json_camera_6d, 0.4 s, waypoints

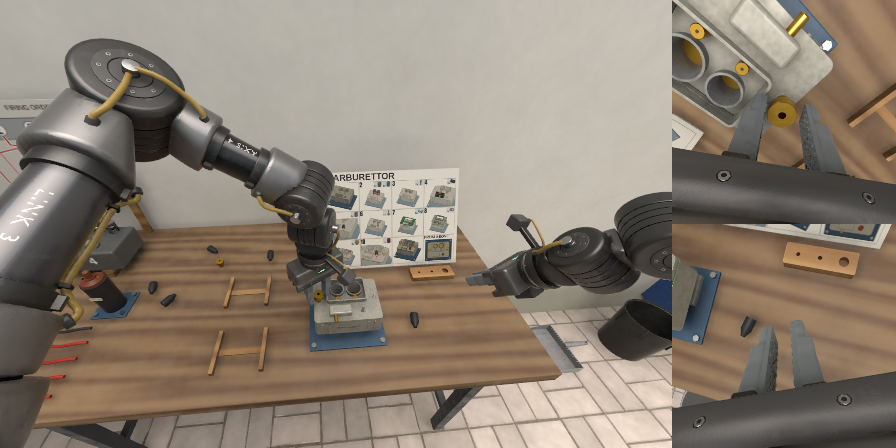R 304 117 550, -28 32 91, 87 -31 38, 14. L -42 162 589, 0 77 64, -82 36 -44, 30. Base. Camera 1475, 0 -77 -63
{"right": {"position": [0.304, 0.117, 0.550], "rotation": [-0.404, -0.896, 0.187, 0.870, -0.313, 0.380], "gripper": 0.014}, "left": {"position": [-0.042, 0.162, 0.589], "rotation": [0.568, 0.523, -0.635, -0.823, 0.362, -0.438], "gripper": 0.030}, "base": [0.000, 0.000, 0.000]}

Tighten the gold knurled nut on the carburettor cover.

{"right": {"position": [0.304, 0.117, 0.550], "rotation": [-0.404, -0.896, 0.187, 0.870, -0.313, 0.380], "gripper": 0.014}, "left": {"position": [-0.042, 0.162, 0.589], "rotation": [0.844, 0.341, -0.413, -0.536, 0.537, -0.651], "gripper": 0.030}, "base": [0.000, 0.000, 0.000]}
